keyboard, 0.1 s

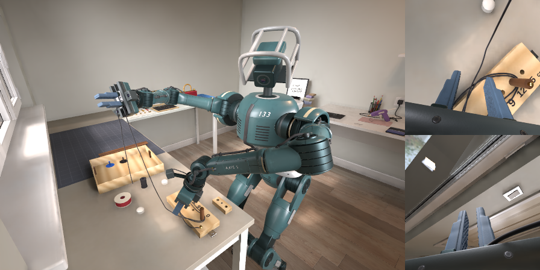R -306 135 597, -36 -21 -91, 33 88 -33, 14. L -101 526 571, -44 88 15, 30 -1 95, 38. Base. Camera 604, -1 39 92, 100 3 0

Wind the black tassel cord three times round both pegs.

L> a9 r20 w4 i1 j1
